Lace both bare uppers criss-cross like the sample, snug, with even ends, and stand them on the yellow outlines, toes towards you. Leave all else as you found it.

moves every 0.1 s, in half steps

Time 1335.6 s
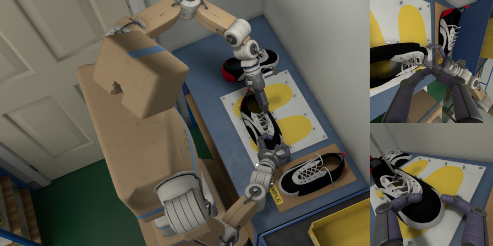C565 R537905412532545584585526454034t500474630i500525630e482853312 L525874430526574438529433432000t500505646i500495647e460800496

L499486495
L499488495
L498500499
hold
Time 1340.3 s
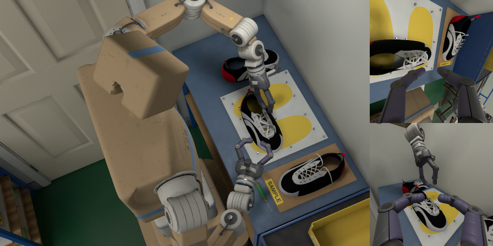C565 R516864396529507595596500471024t500479630i500520630e466847282 L527872430522582447547444432024t500520646i500480646e465796492

hold
hold
R497498501
hold
R497498501
R497498501
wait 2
L498498499500498500500
L499496495499494502500
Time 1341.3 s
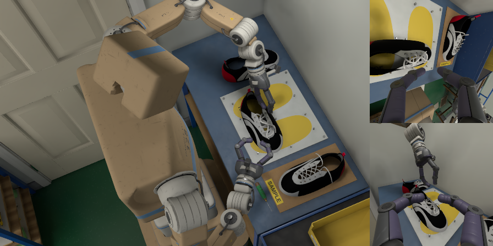C565 R516864396529507595596500471024t500479630i500520630e466847283 L527872430522582447547444432024t500520646i500480646e465796492

L501496487496488502500
L505494480492480505500
L508492475489470510500
L510488469485462512500e498528492
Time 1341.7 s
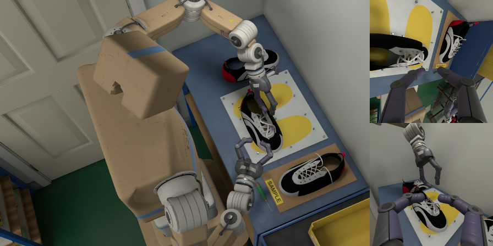C565 R516864396529507595596500471024t500479630i500520630e466847283 L528871427526581447558443442024t500520646i500480646e465798492

L515484464482452515500e496536491
L517480464478444517500e495540490
L520474463471434520500e493542489
L524468468466426521500e489546487
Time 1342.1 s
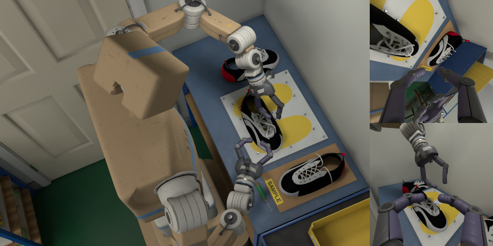C565 R516864396529507595596500471024t500479630i500520630e466847282 L532868419537576447581446478024t500520646i500480646e464806490

L525464478460418523500e484550488
L528458489452412525500e481554486
L528456503448408524500e477554484
L528456519442404526500e475554483
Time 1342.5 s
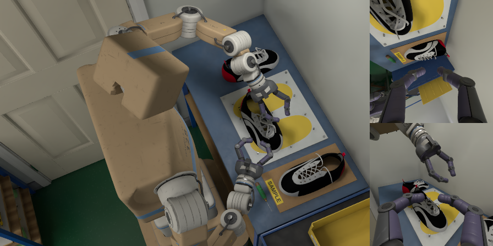C565 R516864396529507595596500471024t500479630i500520630e466847282 L539859417555569452582466545024t500520646i500480646e460816487

L526456537436398524500e471554482
L521458557430392523500e467556482
L514462577428392522500e465552481
L505470592426390518500e461552479
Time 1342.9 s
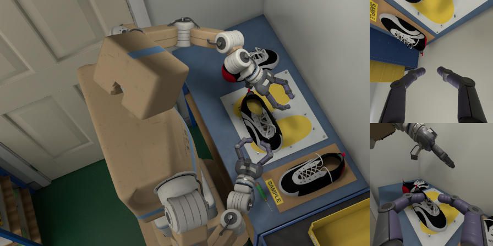C565 R516864396529507595596500471024t500479630i500520630e466847283 L544851428573562470528513595024t500520646i500480646e453827484

L494478602429392513500e459548479
L482486613429392508500e458546481
L470494618431396505500e458540481
L459500618436400501500e458538481
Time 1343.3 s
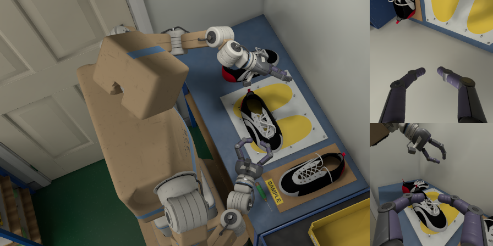C565 R516864396529507595596500471024t500479630i500520630e466847283 L542849452580560498459557571024t500520646i500480646e445836480

L449504614443404498500e459532482
L444508604450410493500e461526483
L440508595458418493500e466522486
L440508583465428493500e471518489
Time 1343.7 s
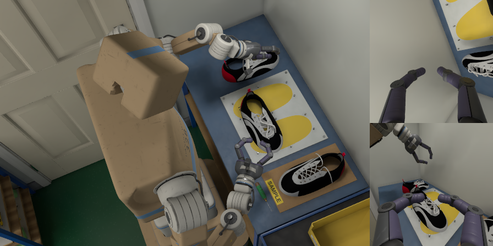C565 R516864396529507595596500471024t500479630i500520630e466847283 L531851475574563526434574508024t500520646i500480646e436843476

L447506568472440492500e477512495
L452506555479450492500e480510497
L462504540485462493500e487506499
L475502522490476496500
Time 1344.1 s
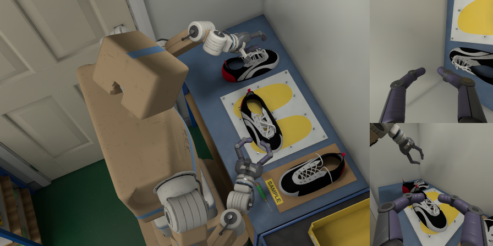C565 R516864396529507595596500471024t500479630i500520630e466847283 L522853488565565540441576472024t500520646i500480646e431846474

L488498509
hold
hold
hold
Rt500498503i500503503
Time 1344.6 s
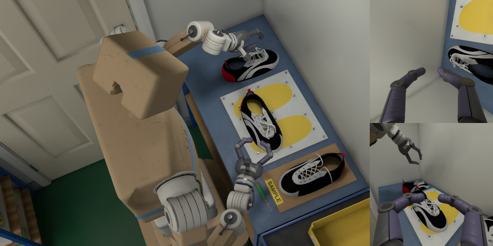C565 R516864396529507595596500471024t500479630i500520630e466847283 L520853489563565542443576468024t500520646i500480646e431846473

Rt500487512i500515512
Rt500469517i500535517
Rt500454513i500545513
Rt500462505i500539505
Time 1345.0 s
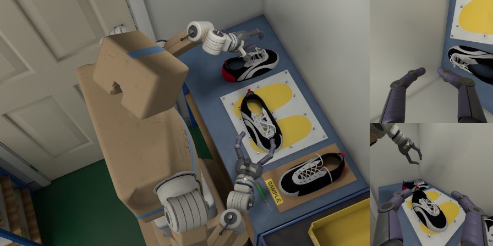C565 R516864396529507595596500471101t500441648i500559649e466847283 L520853489563565542443576468024t500520646i500480646e431846474

Ri500522499
Rt500491498i500509498
hold
Rt500499499i500500499
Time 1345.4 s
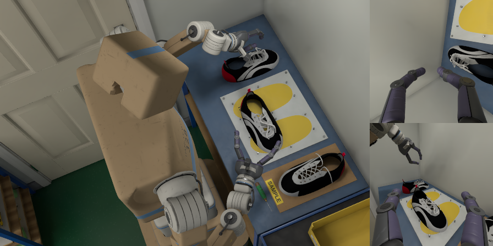C565 R516864396529507595596500471126t500426646i500573647e466847283 L520853489563565542443576468024t500520646i500480646e431846474

R498498503493494484500t500507500i500495500
R499500513486486458500t500505500
R499500521480478436500t500505500i500495500
R500502523474472423500i500498500
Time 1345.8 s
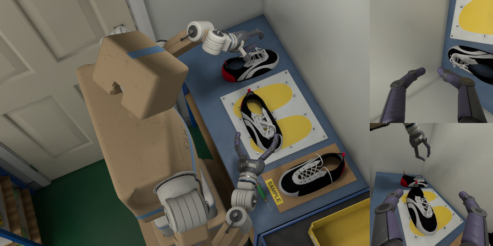C565 R516865399521510597593466483118t500432646i500567647e472847283 L520853489563565542443576468024t500520646i500480646e431846474

R500502523475470422500t500502501i500495502
R497502524478470421500t500502500i500498500
R495500523480470425500t500501501i500495501
R496500521480470425500t500505501i500490501
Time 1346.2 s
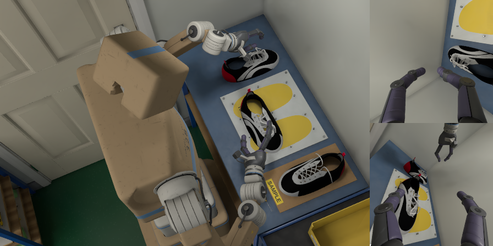C565 R516866404508518598561422510112t500434647i500563648e485846285 L520853489563565542443576468024t500520646i500480646e431846473

R498500522482468426500t500501500i500499500
R497502524485466425500t500504500i500495501
R499502525484466427500t500498498i500506498
R499502525484464427500
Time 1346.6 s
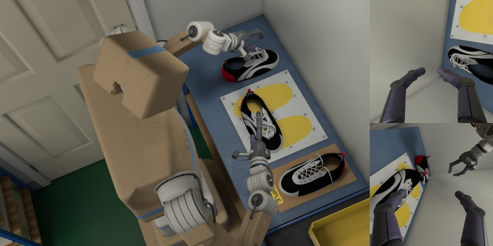C565 R516867410497530595509405530108t500437647i500561648e497843289 L520853489563565542443576468024t500520646i500480646e431846473

R499502525486462428500t500497499
R500504526487460429500
R501504529487456429500i500501500
R502504532488456432500
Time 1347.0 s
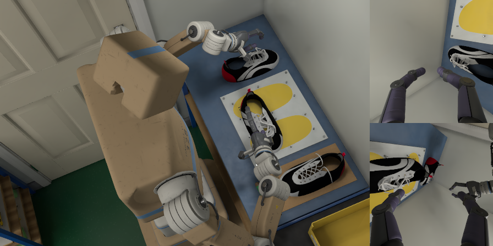C565 R516869415488543590453418533114t500434646i500565646e509838297 L520853489563565542443576468024t500520646i500480646e431846473

R504504533489454434500
R505504534490450435500
R508506537490446435500
R508508537490446440500
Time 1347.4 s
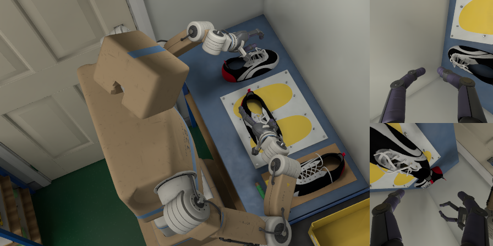C565 R518871423480556580413452512114t500434646i500565647e520830310 L520853489563565542443576468024t500520646i500480646e431846473

R510508541491440438500
R511508544493434439500
R512508545493434442500
R511508540495440450500
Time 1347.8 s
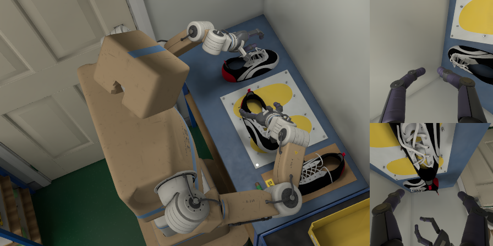C565 R520874431473570566405490471114t500435646i500565647e527817330 L520853490563565542443576468024t500520646i500480646e431846473

R507504527496458465500
R503500511
hold
R499498495500500500500
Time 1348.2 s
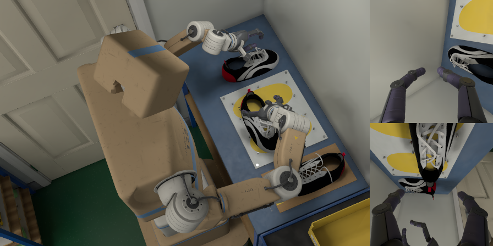C565 R521874434472574561409500459114t500435646i500565647e528811339 L520853490563565542443576468024t500520646i500480646e431846473

hold
hold
R497502498 L498502499e498498515
R497516498e501516503 L498514499e489510522
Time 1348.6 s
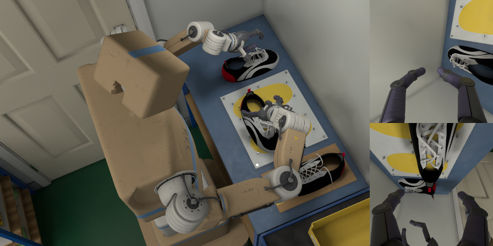C565 R521875434472574561409500459114t500435646i500565647e528811339 L520854490563565542443576468024t500520646i500480646e430846474

R498532496e501532503 L498532499e482524529
R499546497e498546503 L497546498e481530535
R499548497e497548505 L498548499e485530533
R497546498e498546503 L499544497e489530526
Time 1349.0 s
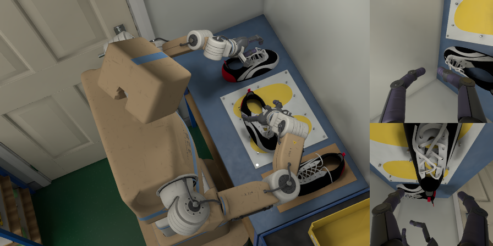C565 R521885434472574561409500459114t500435646i500565647e527820339 L520864490563565542443576468024t500520646i500480646e426852480

R499538497e501542503 L499536497e494536513
R499534497e501540503 L498534496e498538508
R499528497e503538502 L498528496e501544498
Re504524500 Le503532495
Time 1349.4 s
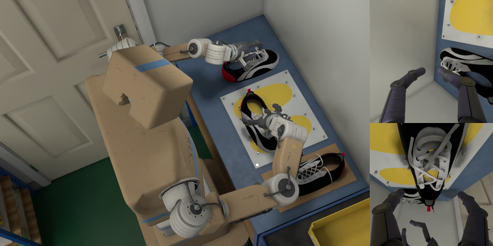C565 R521892434472574561409500459114t500435646i500565647e527828339 L520871490563565542443576468024t500520646i500480646e425860481

hold
hold
hold
hold
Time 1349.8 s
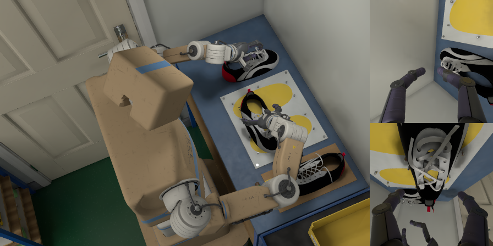C565 R521892434472574561409500459114t500435646i500565647e528829339 L520871490563565542443576468024t500520646i500480646e425862481

R500520500500502500500
R502540504 L499498497
R501552503500502500500
R502550501
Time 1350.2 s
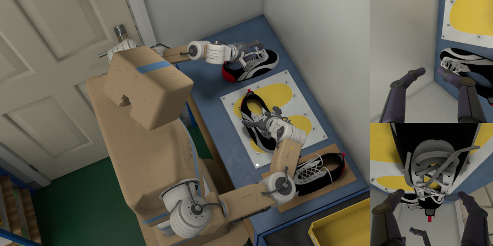C565 R522899435473574561409499459114t500435646i500565647e526832341 L520871490563565542443576468024t500520646i500480646e425862481

R499544497
R498536496
R498520496
hold
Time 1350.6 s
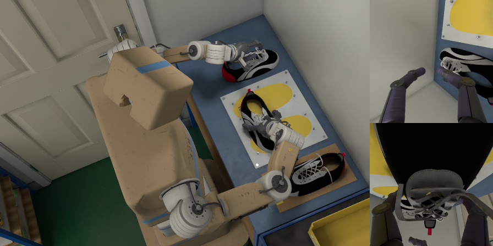C565 R522907435473574561408499460114t500435646i500565647e523835343 L520871490563565542443576468024t500520646i500480646e425862481

hold
Rt500507500i500494500
Rt500513500i500488500
Ri500488500
